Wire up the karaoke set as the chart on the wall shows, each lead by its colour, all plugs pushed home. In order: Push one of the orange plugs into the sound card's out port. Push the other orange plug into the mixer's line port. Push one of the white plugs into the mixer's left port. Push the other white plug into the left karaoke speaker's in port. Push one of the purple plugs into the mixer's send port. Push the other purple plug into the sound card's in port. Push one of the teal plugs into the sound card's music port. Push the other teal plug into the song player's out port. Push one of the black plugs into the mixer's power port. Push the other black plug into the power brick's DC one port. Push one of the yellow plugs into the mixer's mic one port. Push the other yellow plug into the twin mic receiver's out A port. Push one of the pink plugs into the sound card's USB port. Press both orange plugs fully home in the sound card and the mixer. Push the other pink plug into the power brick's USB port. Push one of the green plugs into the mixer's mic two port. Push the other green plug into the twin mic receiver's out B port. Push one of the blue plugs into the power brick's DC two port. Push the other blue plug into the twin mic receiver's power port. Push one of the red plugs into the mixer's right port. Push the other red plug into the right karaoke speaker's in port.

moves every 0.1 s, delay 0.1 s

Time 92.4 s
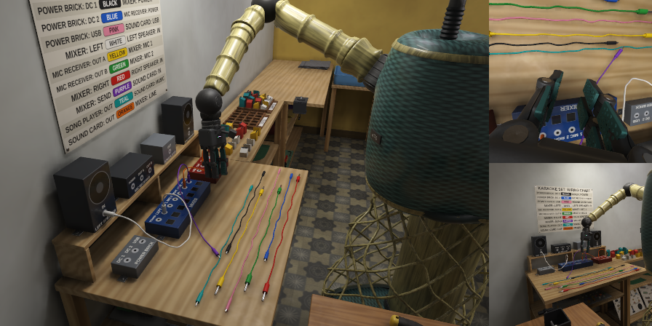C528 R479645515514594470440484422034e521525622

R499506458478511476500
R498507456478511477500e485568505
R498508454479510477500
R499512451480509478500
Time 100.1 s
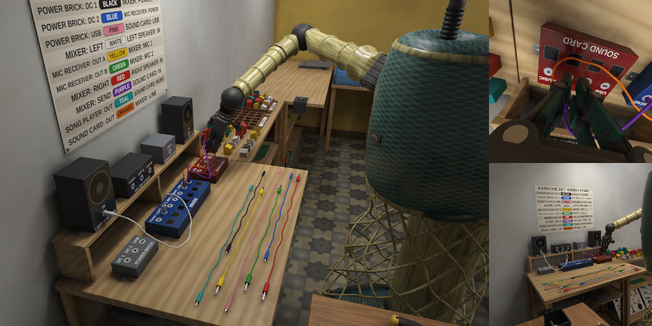C528 R468660597463593505474495404010e567559674

R499513501
R501511500
R501507499
R500504499
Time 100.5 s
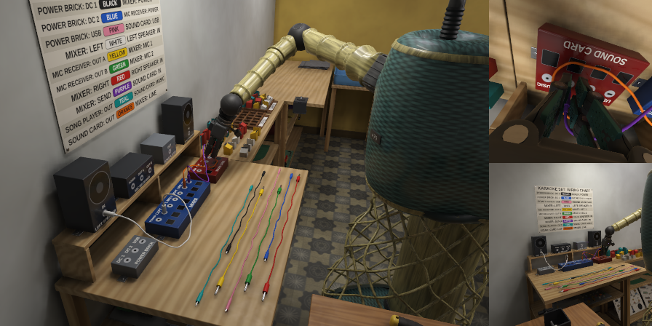C528 R468666597463593506474496404010e563559672

R500503500
R500503500
R500503500
R501503500
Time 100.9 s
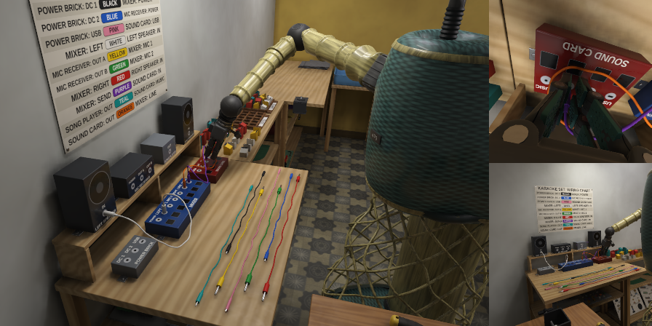C528 R468667597463593506474496404010e563559671

R501502499
hold
R501501500500500499500
hold
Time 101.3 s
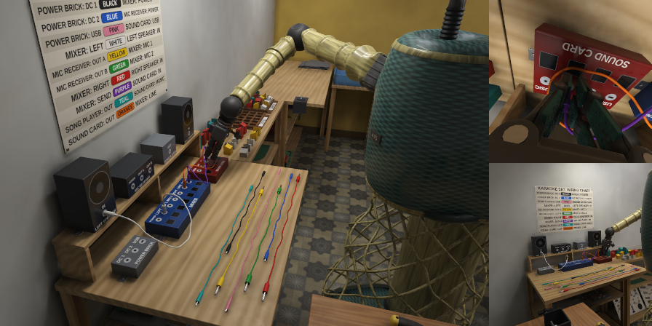C528 R468668597463593506474496404010e562559671

hold
R501504499
R501506499
R500507499
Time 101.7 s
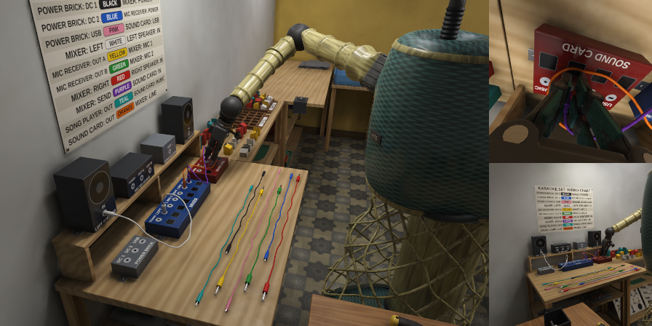C528 R468668597463593507474496404010e562559671

R500506500
R500508500
R500509500
R500510500
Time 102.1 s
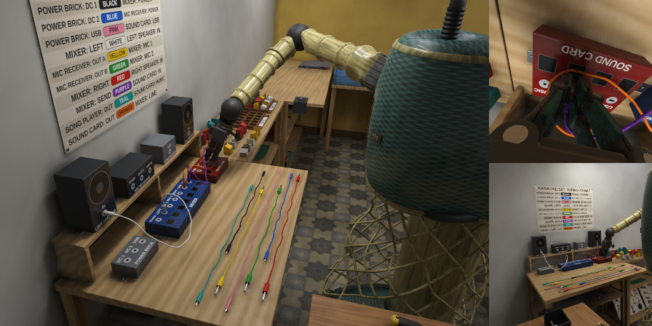C528 R468670597462592507474496404010e562559671

R500510500
hold
hold
hold
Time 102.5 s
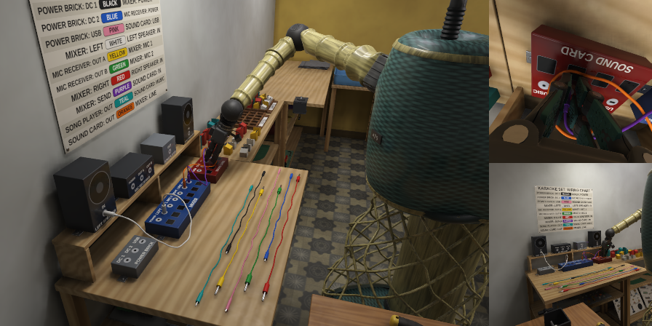C528 R468670597462592507474497404010e561560671

R500503500
R500499500
R500498500
hold
hold
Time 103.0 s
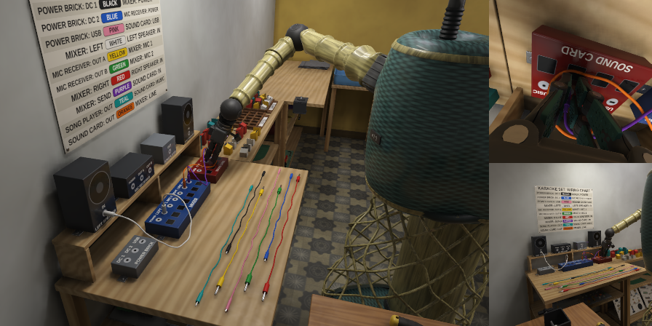C528 R468670597464593506474496404010e561559671

R501498499501500500511
hold
hold
hold
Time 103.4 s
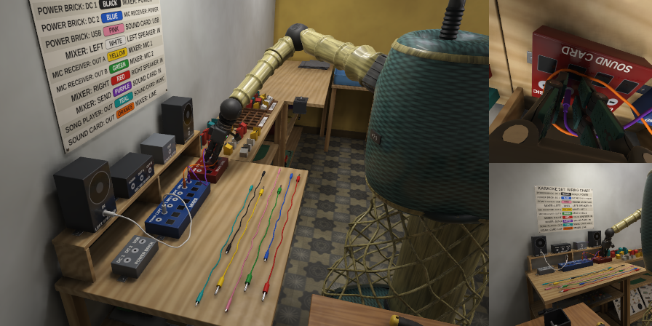C528 R468670597464593507474497403021e561559671

hold
hold
R505487498500500500513
R512473497e519504510
R521460494500498499500
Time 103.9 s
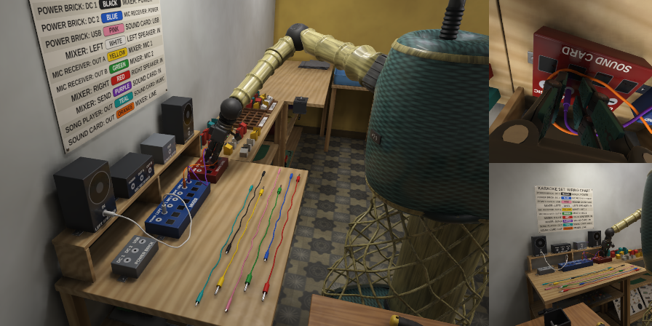C528 R468668597464593507474497403021e562559671

R528455491502494497500
R529461486508487491500
R528471484515480485500
R523482483519477482500
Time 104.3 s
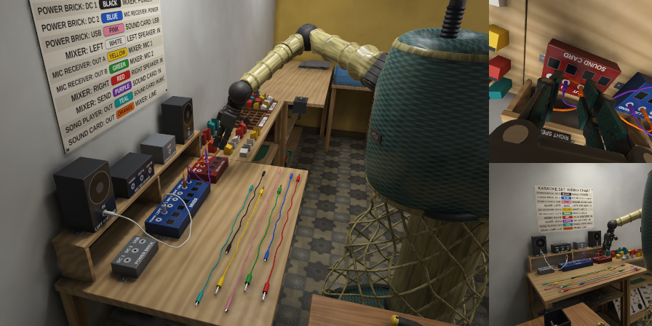C528 R478653595466594507480500402034e572559676

R519490483521477480500
R517496484522478479500e445460459
R515498483522478479500e443464452
R514501481521479477500e442467447
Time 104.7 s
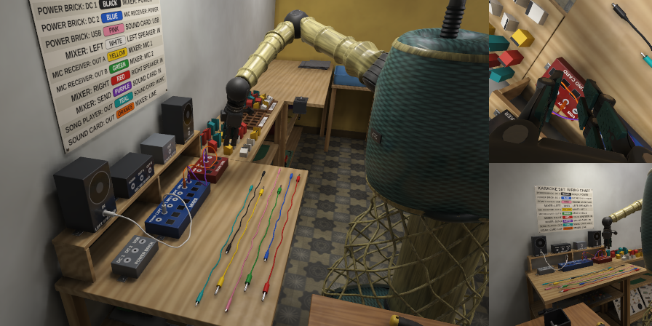C528 R488645587488595529521531407034e555543664

R514502480520480476500e442472441
R515504479519481476500e444479437
R515505478519481476500e447487435
R516506476518482475500e449497432
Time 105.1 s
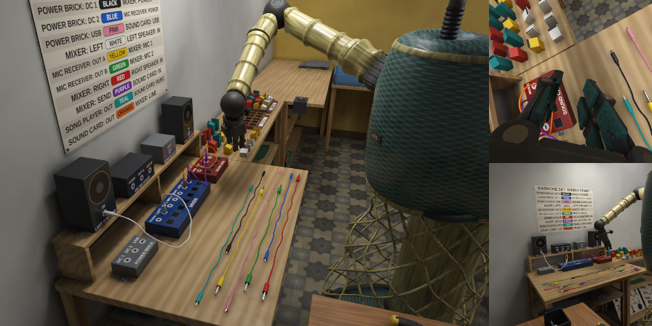C528 R495646579505584555559542431034e532532640

R516508475517484474500e453503432
R516510473516485474500e457510433
R517512472515486474500e461518434
R517517472514488474500e465526436
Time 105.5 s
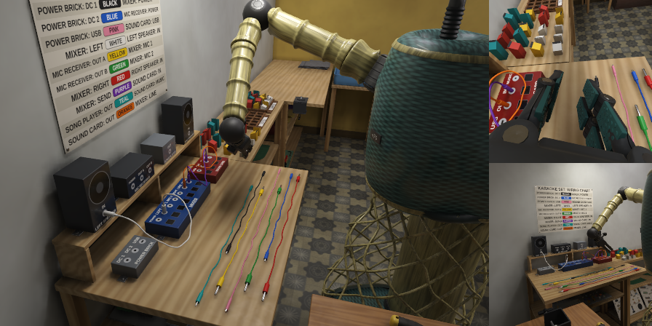C528 R502650568516562577587529459034e512533611

R517522473513491476500
R514530477509494482500e475527436
R511534483505497489500e483514438
R507532490e490507448
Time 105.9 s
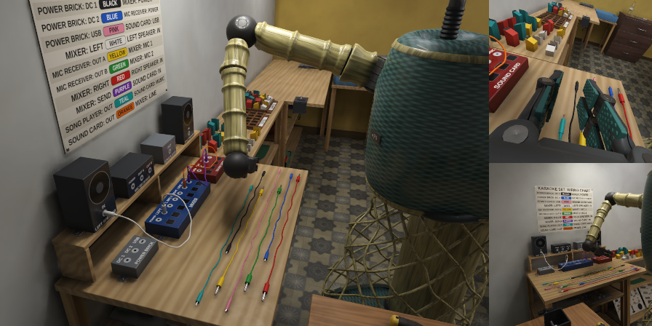C528 R508658558521542588597505475034e499544583

R503526495e494506463
R501514499e498501481
Re500499495
R500500500
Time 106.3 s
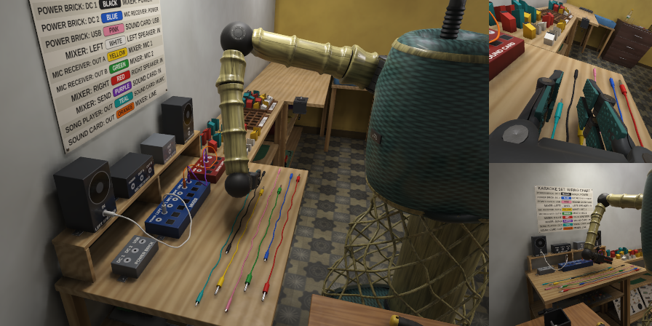C528 R511670554522537590597500476034e496547565

R500499500500500500500
R500501500500500500484
R498505500
R497510500500501500500
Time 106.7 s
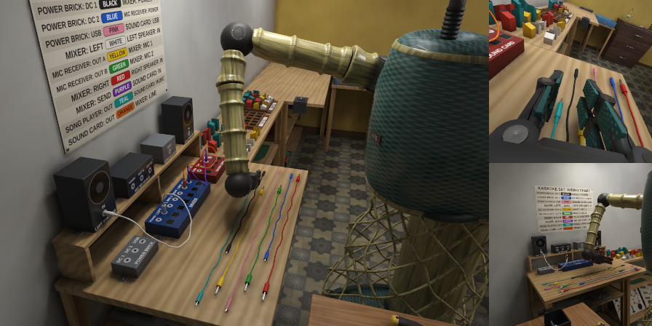C528 R511671554522538590597500476032e496547565

R497514501
R496516501500501500500e497515499
R498515500e497516500
R500513500
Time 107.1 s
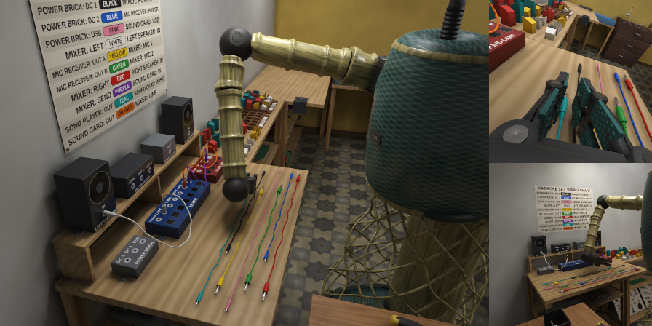C528 R509676555523537590597500475018e495551564

R501510500
R500507499
hold
hold
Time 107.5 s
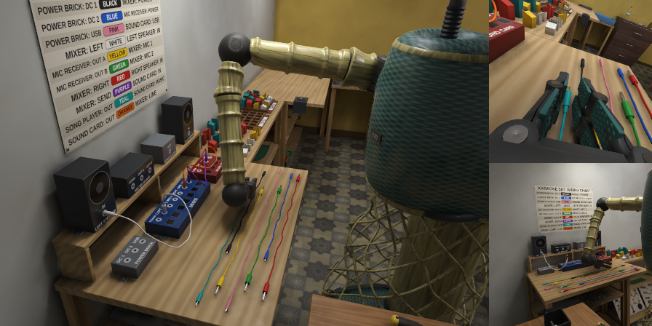C528 R509680555523537590597500475018e494555564

hold
hold
R500503500499500501482
hold
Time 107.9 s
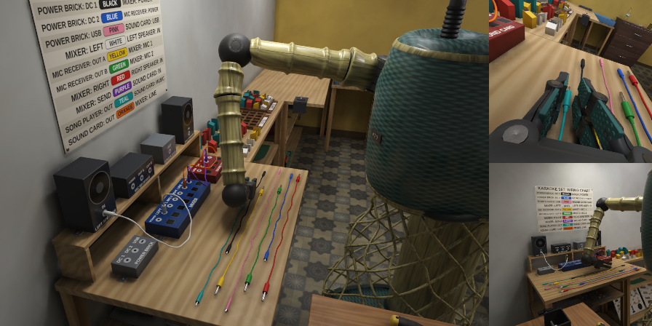C528 R509680555523536590597499475018e494555563

hold
hold
hold
hold
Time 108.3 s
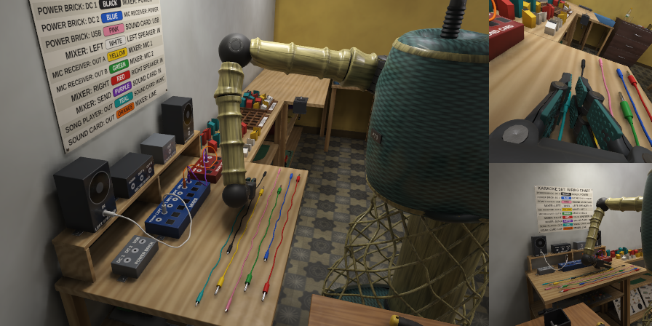C528 R509680555524536590597499475009e494556563

R498491501499500502500
R497478503498500504500e505476513
R496466508495502508500e510461527
R495461513492503513500e516451538
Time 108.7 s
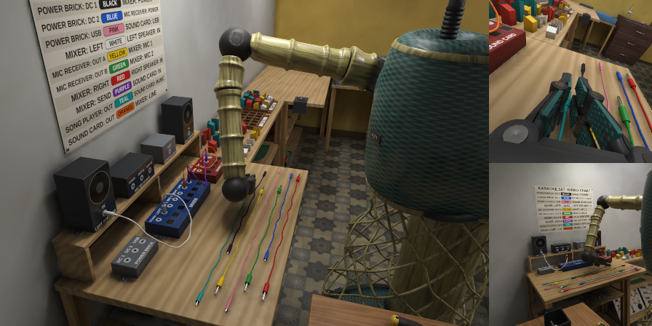C528 R508675556522540589597502475009e495551565

R491463518489506517500e522449549
R490469522487508519500e527454557
R489475526486511521500e531461563
R489480527486513522500e535469566
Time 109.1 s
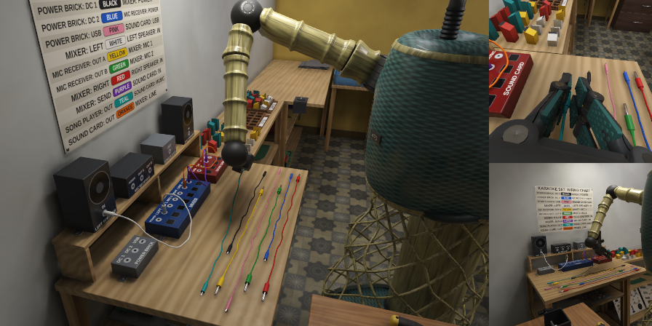C528 R505661563518557580592519466009e504530586

R488483527486515522500e539477568
R487486527485516521500e543484568
R487489527485518521500e546491569
R488491527485519521500e548499568
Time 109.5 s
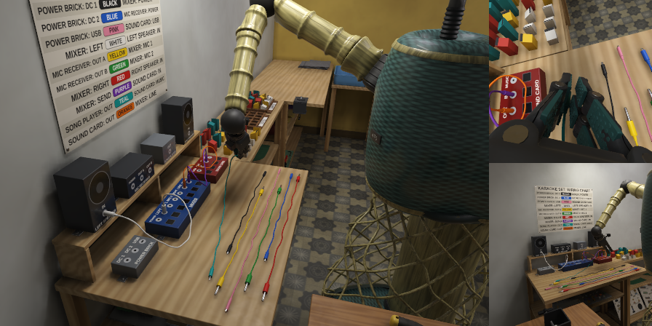C528 R499653576511580559570536438009e520520615

R487493527485520521500e551507567
R487495525484520521500e553514564
R487496524484521520500e555521561
R485496524484521520500e557530559
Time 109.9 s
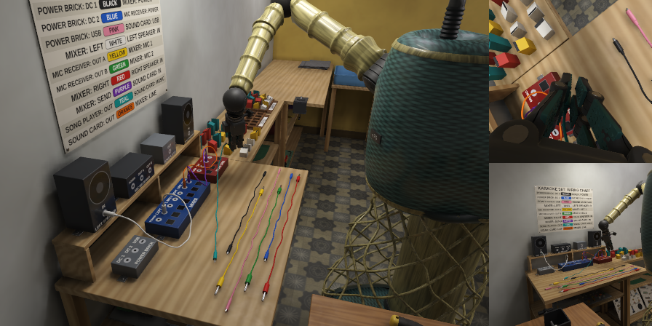C528 R494650586500592539540536416009e541522644

R485498523484521519500
R484498522484521519500
R481499521484522519500
R477500521486522519500
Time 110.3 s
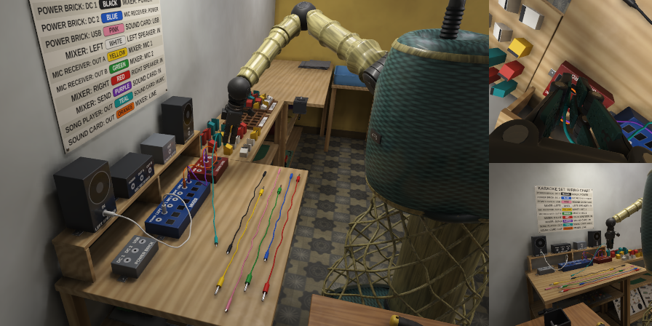C528 R486649597480597515498515401009e565537668

R474508519490517515500
R473516515495511510500
R478519509499505505500e487503495
R486518504
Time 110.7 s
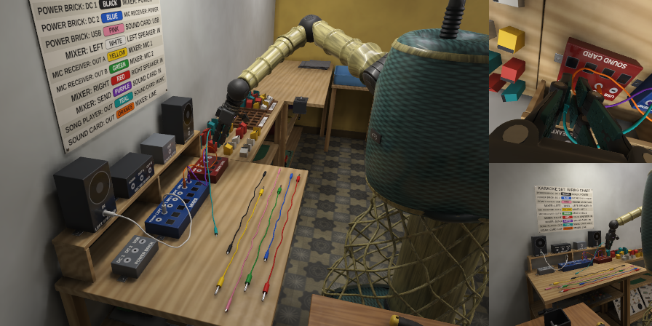C528 R474654605465593509474499403009e575550676

R494511501
hold
R500500500
hold
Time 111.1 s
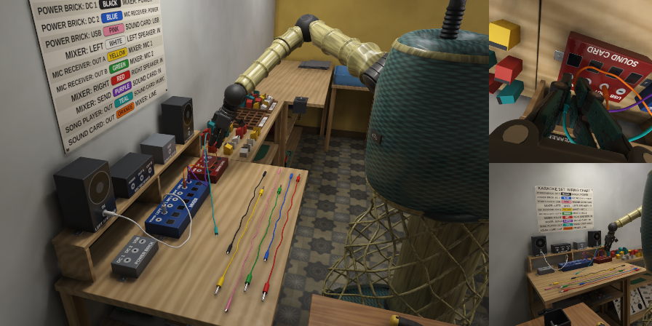C528 R472658606464593509474499403009e571550674

hold
R500503500
R499507501
R498509502500500501500
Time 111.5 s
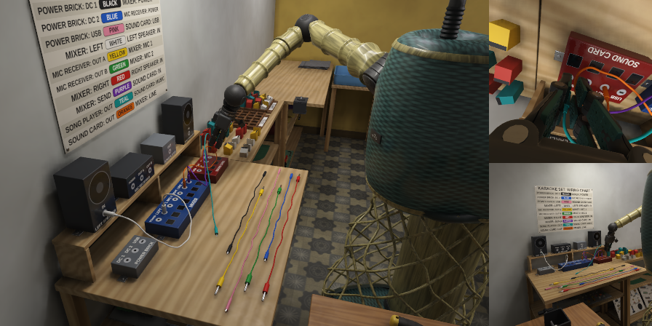C528 R472659606464593509474500403009e571550674

R498509501
R498509501
R498508501
R499509501
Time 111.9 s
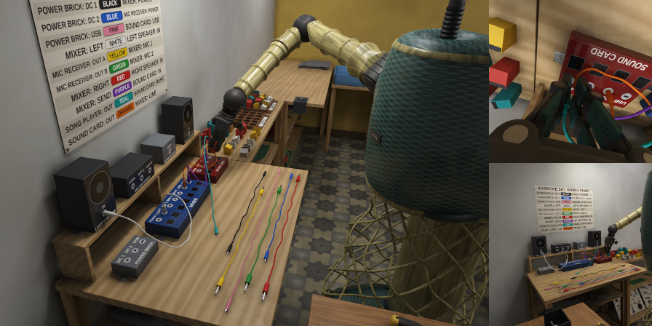C528 R471662607464593509474499403009e569550673

R500509500
R501507500
R501504499
R500503499
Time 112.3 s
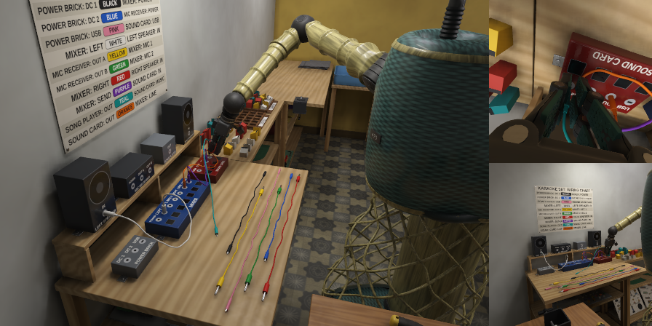C528 R471667607464593509474499403009e567550672

R500503499
R500503500
R500503500
R500503500
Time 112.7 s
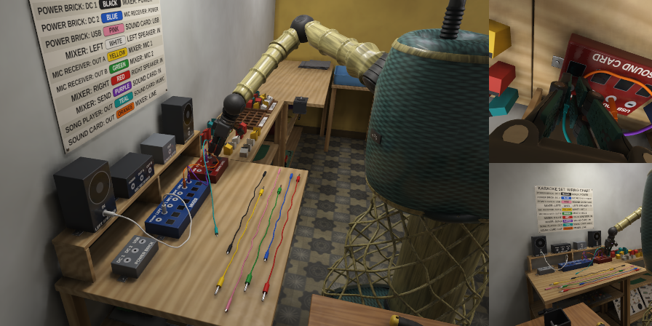C528 R471668607464593509474499403009e566550672

R500502500500501500500
hold
hold
R500504500
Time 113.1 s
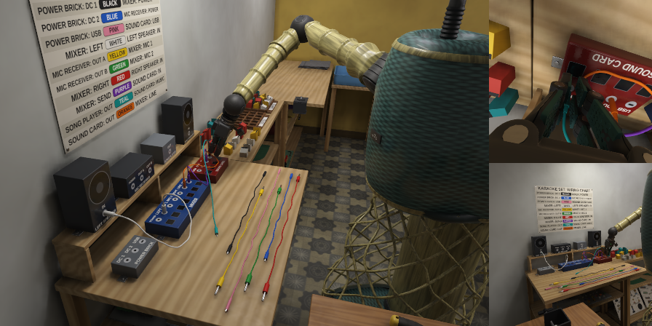C528 R471668607463593509474499404009e566551672

R500507500
R500508500
R500507500
R500509500
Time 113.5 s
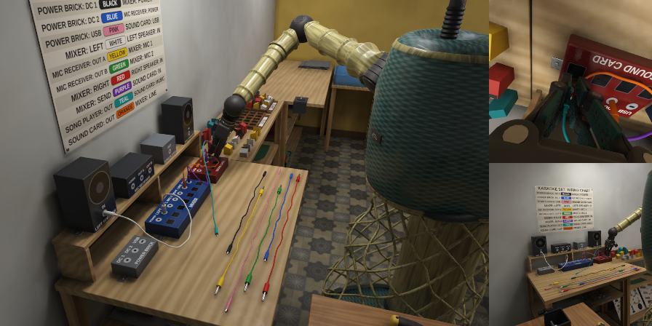C528 R471669607463592510474499404009e565551671

R500510500
R500511500
R500509500
R500510500
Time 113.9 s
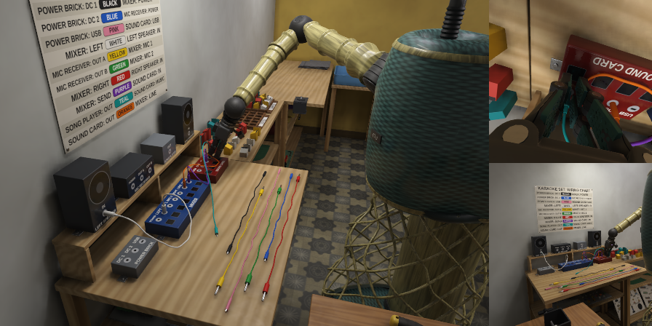C528 R471671607462592510473499404009e564551671

hold
hold
R500504501
R500499501
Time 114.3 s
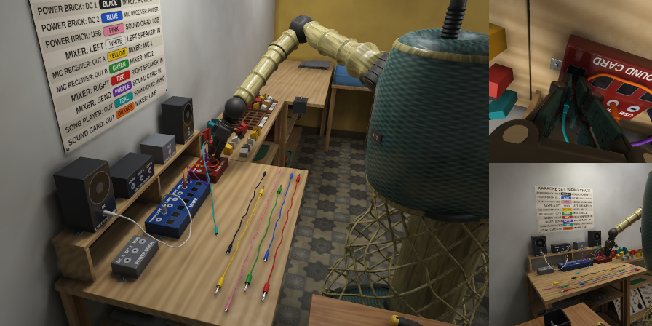C528 R471671607462592510473499404009e564551671

R500498500
hold
hold
R500499499500500500511
